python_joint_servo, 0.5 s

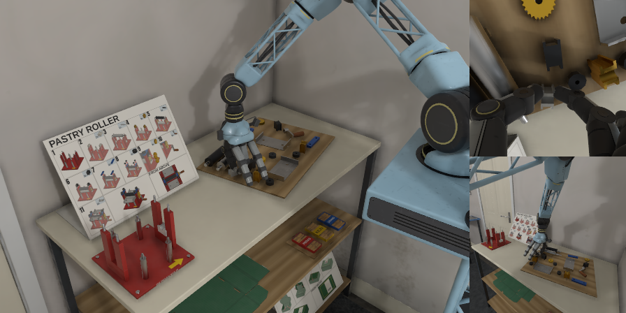R joints 32 59 41 104 -53 43 -122, 696 -11 884, -6 2 -100, -95 32 7, 12, tips 0 -18 174, 30 116 164, 0 17 177, -30 116 164. Torso joints 614. Camera -66 1014 1707, 51 -68 -52, -80 -60 -1
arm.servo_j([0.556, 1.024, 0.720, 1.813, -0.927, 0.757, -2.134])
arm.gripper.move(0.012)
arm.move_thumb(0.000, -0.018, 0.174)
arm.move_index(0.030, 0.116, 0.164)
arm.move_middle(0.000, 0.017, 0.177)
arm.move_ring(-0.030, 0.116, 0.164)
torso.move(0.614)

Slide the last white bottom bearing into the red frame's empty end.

arm.servo_j([0.587, 0.982, 0.767, 1.824, -0.899, 0.801, -2.152])
arm.gripper.move(0.000)
arm.move_thumb(0.000, 0.013, 0.157)
arm.move_index(0.030, 0.100, 0.174)
arm.move_middle(0.000, -0.032, 0.144)
arm.move_ring(-0.030, 0.100, 0.174)
